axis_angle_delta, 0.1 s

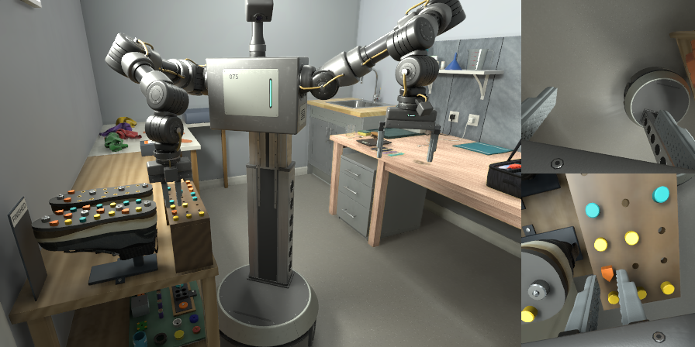R 559 -76 194, 0 0 -100, -65 76 0, 20. L 366 517 327, 0 0 -100, 0 -100 0, 110. Base. Camera 1236 421 569, -89 -31 -34, -33 95 -1

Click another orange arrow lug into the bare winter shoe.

right position: -0.1 0.0 -0.8
left position: 0.0 0.0 0.0
base: 0.0 0.0 0.0
